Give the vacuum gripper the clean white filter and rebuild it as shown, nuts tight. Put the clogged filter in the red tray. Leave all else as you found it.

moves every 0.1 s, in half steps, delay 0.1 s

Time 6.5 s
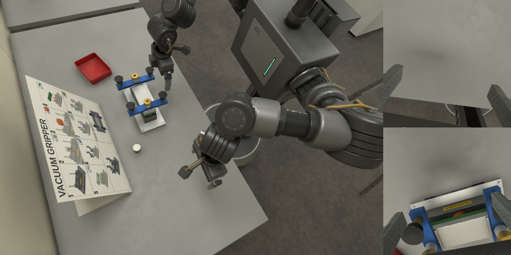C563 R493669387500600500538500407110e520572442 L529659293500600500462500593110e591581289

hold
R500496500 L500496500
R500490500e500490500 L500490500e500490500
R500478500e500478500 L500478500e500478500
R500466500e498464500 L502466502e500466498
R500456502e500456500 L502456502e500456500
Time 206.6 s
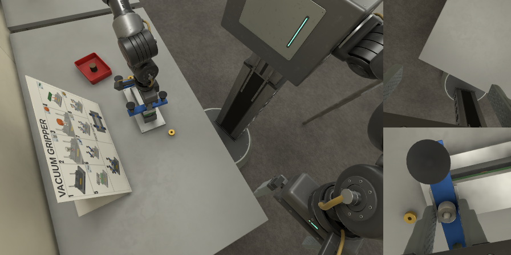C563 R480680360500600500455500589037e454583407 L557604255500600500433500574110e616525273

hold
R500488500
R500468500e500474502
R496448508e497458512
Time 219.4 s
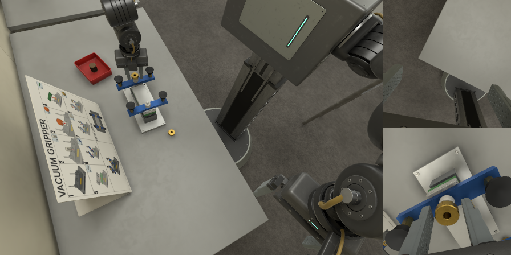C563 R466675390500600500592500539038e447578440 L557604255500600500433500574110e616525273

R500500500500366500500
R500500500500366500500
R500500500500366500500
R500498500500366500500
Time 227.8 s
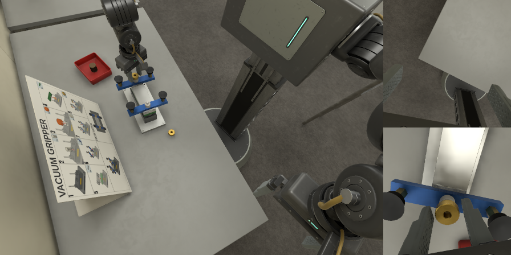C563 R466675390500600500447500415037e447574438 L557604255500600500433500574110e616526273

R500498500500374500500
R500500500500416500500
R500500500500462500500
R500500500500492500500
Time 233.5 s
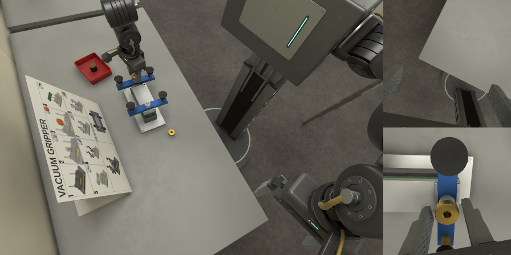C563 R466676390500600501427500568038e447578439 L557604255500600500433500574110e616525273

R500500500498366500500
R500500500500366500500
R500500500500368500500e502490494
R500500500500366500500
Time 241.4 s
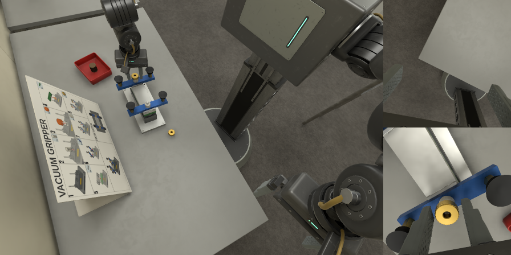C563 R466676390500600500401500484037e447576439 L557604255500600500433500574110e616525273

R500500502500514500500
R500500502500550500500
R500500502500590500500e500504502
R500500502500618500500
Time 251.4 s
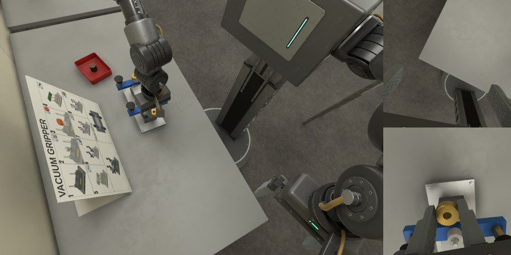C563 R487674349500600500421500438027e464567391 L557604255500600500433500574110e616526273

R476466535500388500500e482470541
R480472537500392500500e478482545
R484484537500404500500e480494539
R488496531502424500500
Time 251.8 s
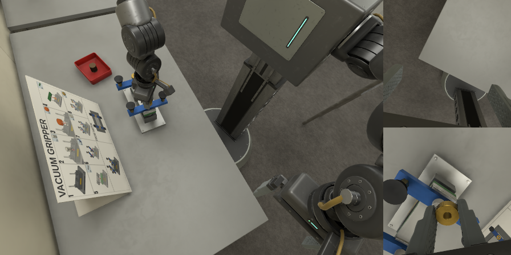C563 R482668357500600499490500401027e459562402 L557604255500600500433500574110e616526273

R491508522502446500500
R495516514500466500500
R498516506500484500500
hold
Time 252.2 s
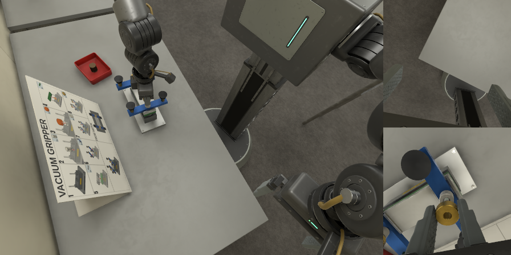C563 R481670360500600500516500401027e458562403 L557604255500600500433500574110e616526273

R500502500
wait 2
R500502502
R500504502
R502508500
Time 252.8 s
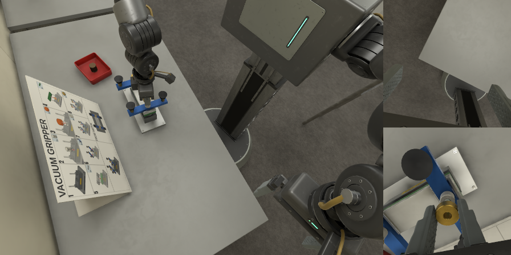C563 R481671360500600500517500401027e458563403 L557604255500600500433500574110e616526273

R502508500
R500510500
R500512500
R500512500
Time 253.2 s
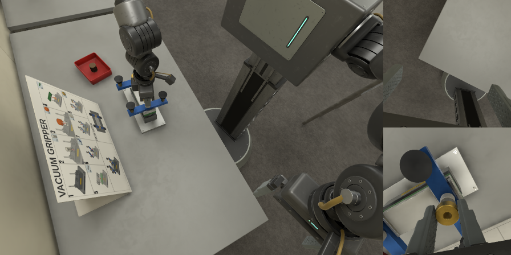C563 R481673360500600500517500401027e458564403 L557604255500600500433500574110e616526273

R500512500498498500500
R500508500
hold
hold
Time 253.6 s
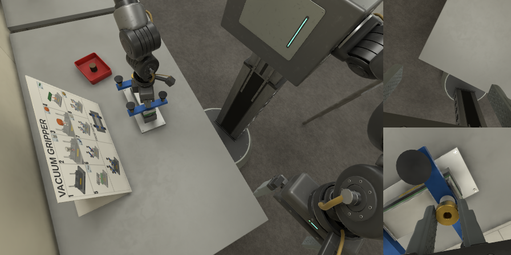C563 R481675360500600500518500402027e458566402 L557604255500600500433500574110e616526273

hold
R500502500500548500500
R500502500500594500500
R500502500500624500500
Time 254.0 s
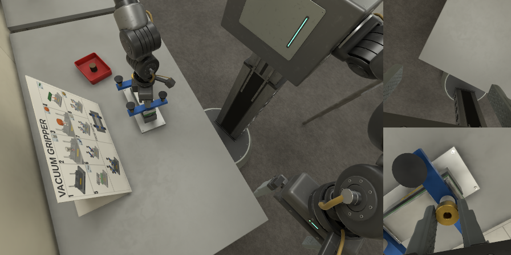C563 R481675360500600500490500401027e457568403 L557604255500600500433500574110e616526273

R500502502500628500500e496518504
R500502502500630500500
R500502502500630500500
R500502502500628500500
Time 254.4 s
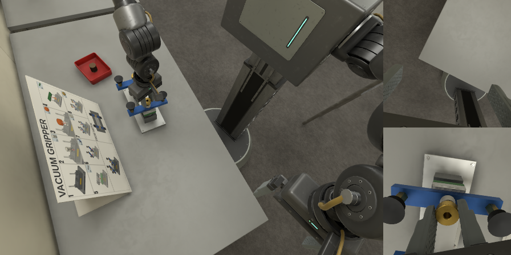C563 R481675360500600500426500433027e456570404 L557604255500600500433500574110e616526273

R500502502500628500500
R500502504500630500500
R500502504500630500500e494518508
R502502504500632500500
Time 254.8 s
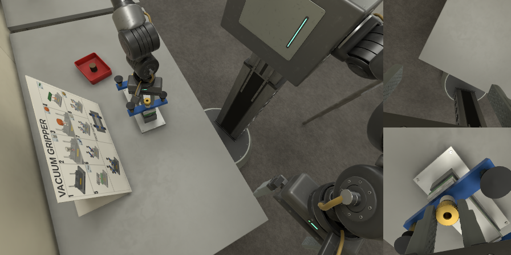C563 R480675360500600500401500511027e455574406 L557604255500600500433500574110e616526273

R502502504500630500500
R502502504500630498500
R502502504500630498500e496516506
R502502502500628500500 Le500500500
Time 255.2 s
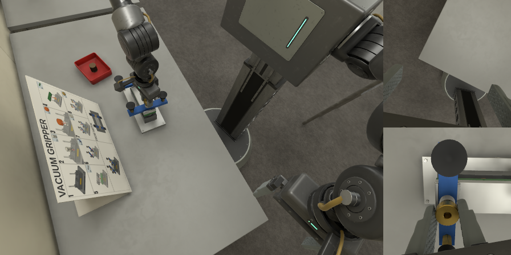C563 R480675360500600500452500588027e454579408 L557604255500600500433500574110e616525273

R504502502500630498500
R504502502500630498500e496522508
R504502502500628498500e500498498 Le500496502
R504502502500628500500e502492496
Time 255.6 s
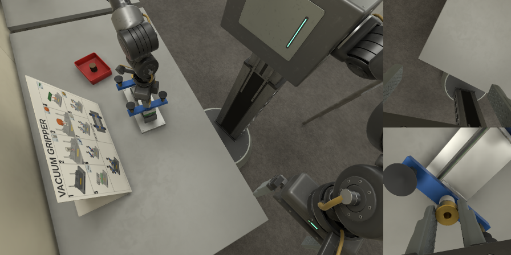C563 R480675360500600500524500597027e453581409 L557604255500600500433500574110e616526273

R504502500500630500500
R502502500500630500500e498510502
R502502500498628500500e500496500
R502502500498628500500
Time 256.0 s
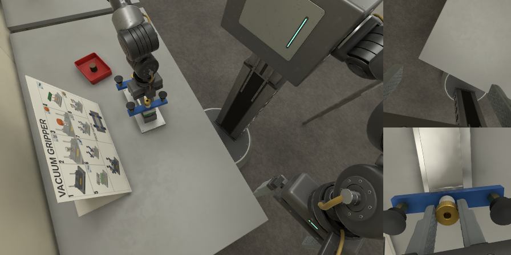C563 R480675361500600500593500536027e454581408 L557604255500600500433500574110e616525273

R502502498500628500500e500508502
R500502498500630500500
R500502498498620500500e496516504
R500502498498580500500
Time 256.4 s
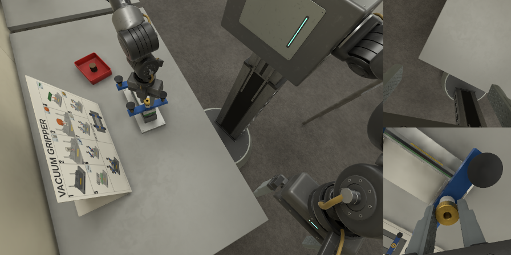C563 R481675361500600500593500464027e453582409 L557604255500600500433500574110e616525273

hold
R498502498500508500500
hold
hold
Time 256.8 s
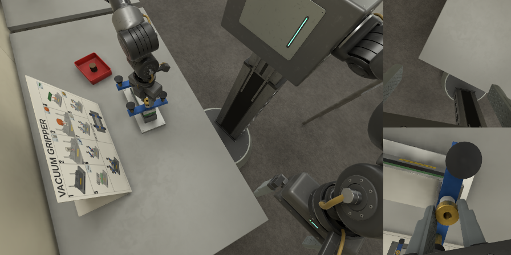C563 R481675361500600500581500441027e453583409 L557604255500600500433500574110e616525273

R500500500
hold
hold
hold
R500500500500500500500
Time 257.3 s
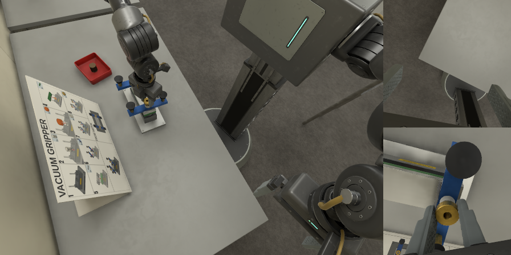C563 R481675361500600500581500441027e453583409 L557604255500600500433500574110e616525273

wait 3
R500502500500496500510
R500502498500486500500
R498502498500448500500
R498502500500408500500
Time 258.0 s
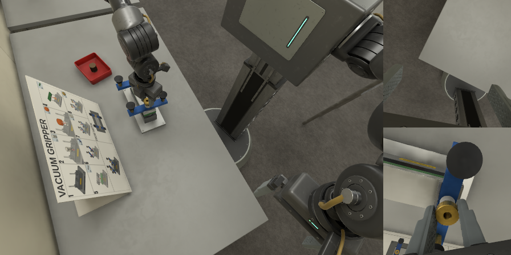C563 R481675361500600500582500443028e453583409 L557604255500600500433500574110e616525273

R498500500500380500500e502484496
R502500500500372500500
R502500500500368500500
R502500502500366500500e502480496
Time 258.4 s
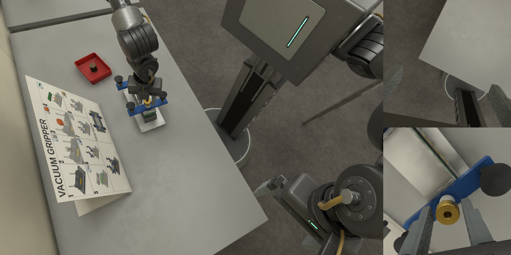C563 R480675360500600500598500520037e454580408 L557604255500600500433500574110e616525273

R500498500500368500500
R500498500500368500500
R500498500500368500500e504478494
R500500500500368500500
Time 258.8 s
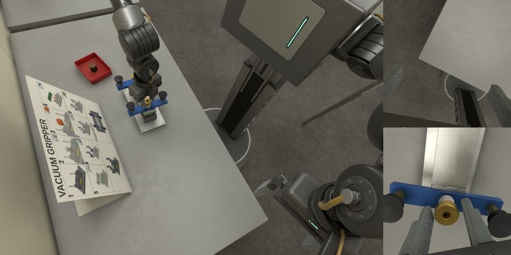C563 R480675360500600500548500588037e454577407 L557604255500600500433500574110e616525273

R500500502500368500500
R500500500500370500500e506480492
R500500500500370500500
R500500500500368500500
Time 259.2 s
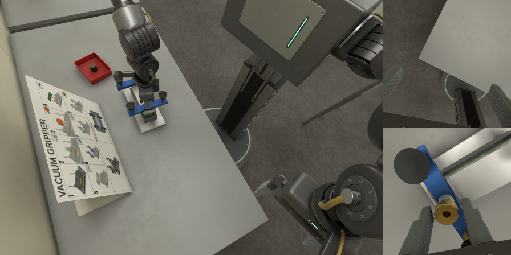C563 R481675360500600500463500593037e455573405 L557604255500600500433500574110e616525273

R500500500500366500500e507478490
R500498500500366500500
R500498500500368500500
R502500502500370500500
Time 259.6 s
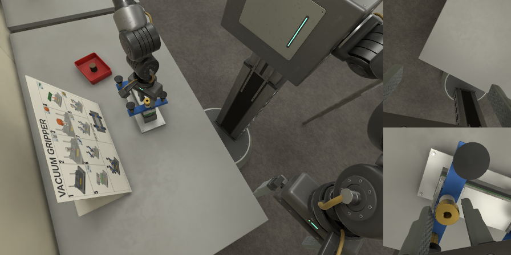C563 R480675360500600500405500531037e457569403 L557604255500600500433500574110e616525273

R500500502500368500500e498500504
R500500500500368500500
R500498500500368500500
R500498500500368500500e500498500
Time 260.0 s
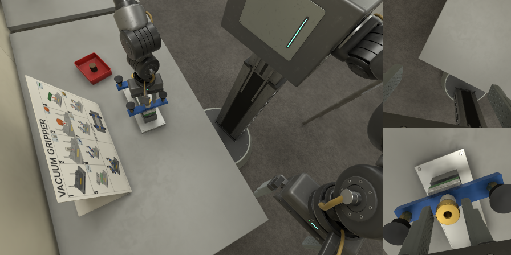C563 R481675361500600500410500457037e457569403 L557604255500600500433500574110e616526273

R500500500500366500500
R500500500500368500500
R500500500500368500500
R500498502500376500500
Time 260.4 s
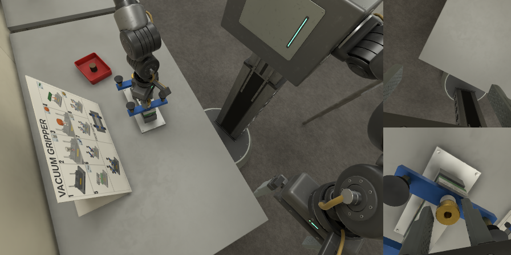C563 R481675360500600500475500403037e457567403 L557604255500600500433500574110e616525273

R500500502500416500500
R500498500500462500500
R500500500
hold
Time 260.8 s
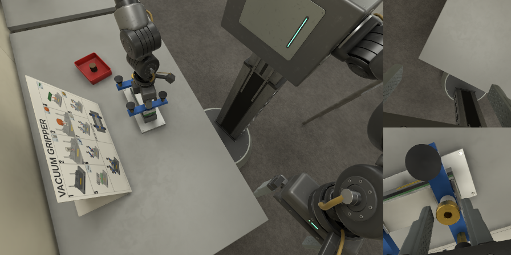C563 R481675361500600500534500406037e458565402 L557604255500600500433500574110e616525273

hold
R500500500500502500480
R500500500500512500500
R500500500500550500500
R500500502500592500500e496510504
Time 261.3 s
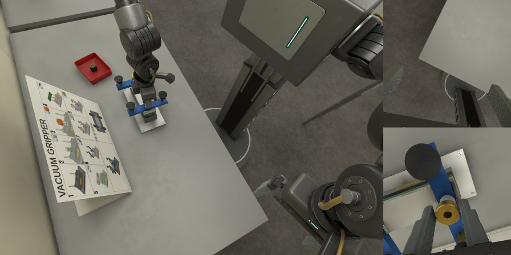C563 R481675360500600500531500405028e458565402 L557604255500600500433500574110e616525273

R500500502500620500500
R500500502500628500500
R500500502500632500500
R500500502500632500500
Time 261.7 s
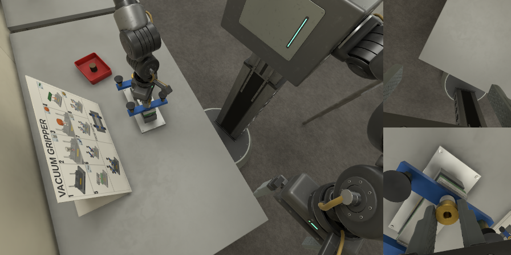C563 R481675360500600500454500411027e457569404 L557604255500600500433500574110e616526273

R500500502500632500500e494518506
R500500502500632500500
R500500502500632500500
R500500502500634500500e494520508
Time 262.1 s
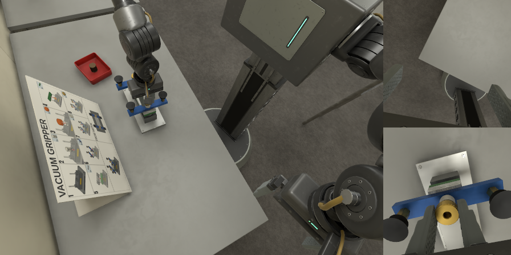C563 R480675360500600500402500479027e455573405 L557604255500600500433500574110e616525273

R502500502500632500500
R502500502500632500500
R502500502500632500500e494518508
R502500502500632500500
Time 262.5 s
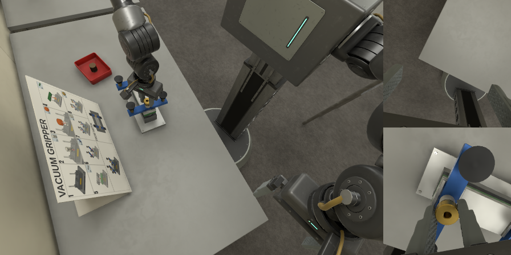C563 R480675360500600500415500553027e455576406 L557604255500600500433500574110e616525273

R502500502500632500500
R502500502500632500500e494518508
R502500502500632500500
R502500502500632500500
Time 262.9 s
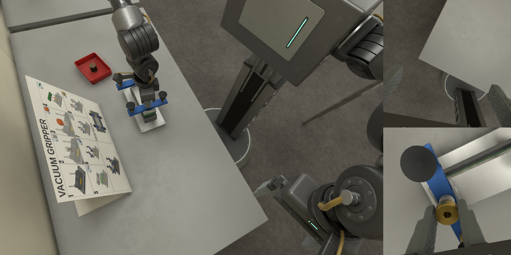C563 R480675360500600500496500600027e454580408 L557604255500600500433500574110e616525273

R502500502500634500500e498500502
R502500502500630500500e502490498 Le500498500
R502500502500630500500
R502500502500632500500e498510504 Le500502502
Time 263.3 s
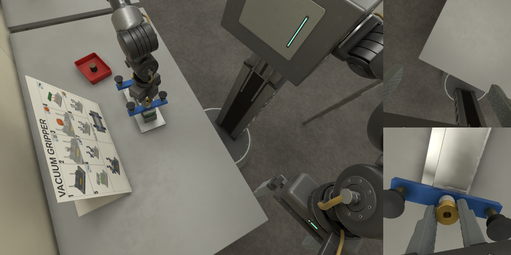C563 R480675360500600500574500567027e453581409 L557604255500600500433500574110e616525273

R502500502500632500500e500496500
R502500502500632500500
R502500502500632500500e500502500 Le502500500
R502500502500624500500
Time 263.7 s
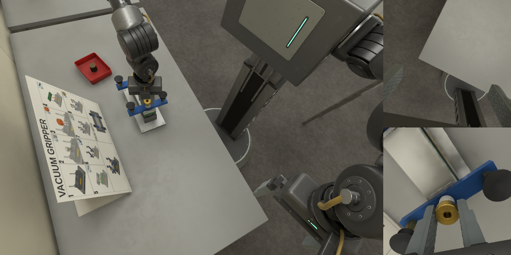C563 R480675360500600500600500497027e453581409 L557604255500600500433500574110e616525273

R502500502500582500500
R500500502500538500500
hold
hold
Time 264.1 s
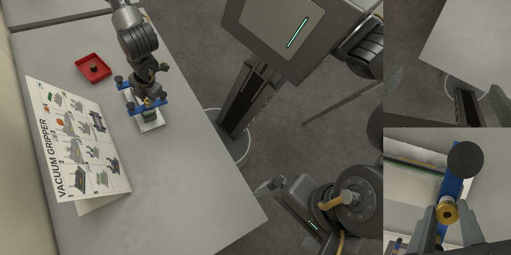C563 R481675360500600500582500442027e453583409 L557604255500600500433500574110e616525273

hold
R500500502500496500510
R500500502500486500500
R500500502500448500500
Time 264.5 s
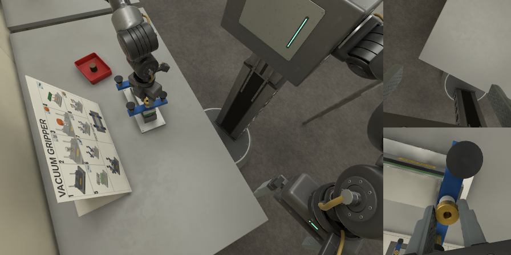C563 R480675361500600500582500442035e453583409 L557604255500600500433500574110e616525273

R502500500500408500500e502484494
R502500498500380500500
R500500498500370500500
R500498500500368500500e504482494
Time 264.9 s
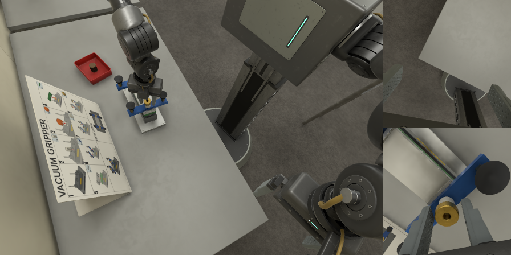C563 R481675361501600500600499510037e454580408 L557604255500600500433500574110e616525273

R500498502500366502500
R500498500500366500500e505476490
R500498500500368500500
R500500500500368500500
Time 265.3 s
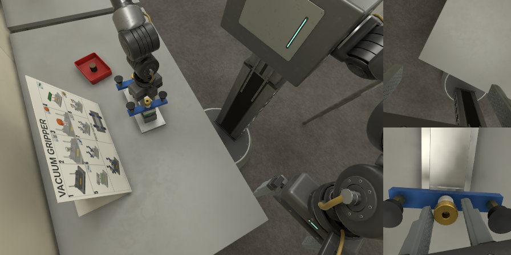C563 R481675361500600500556500583037e454576407 L557604255500600500433500574110e616525273

R500502500500368500500e504480494
R500500500500368500500
R500500500500368500500
R500498500500368500500e507478490
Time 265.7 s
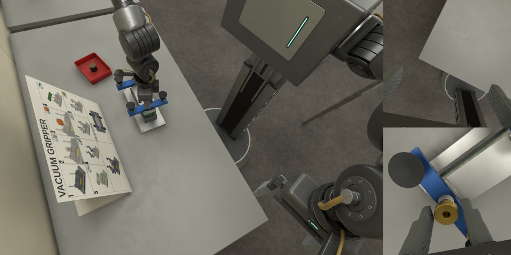C563 R481675361500600501483500599037e455573405 L557604255500600500433500574110e616525273

R500500500500368500500
R500498500500370500500
R500500500500368500500e506478494
R500500500500368498500e502494498
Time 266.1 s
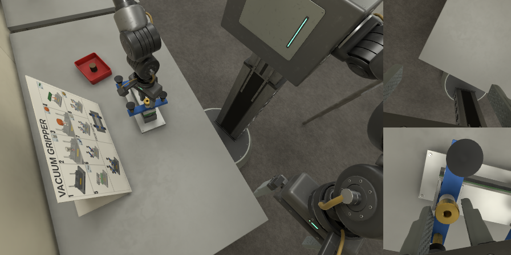C563 R481675361500600501414499551037e457570403 L557604255500600500433500574110e616525273

R500500500500368500500
R500500500500370500500
R500500500500370500500e498504502
R500498500500370498500
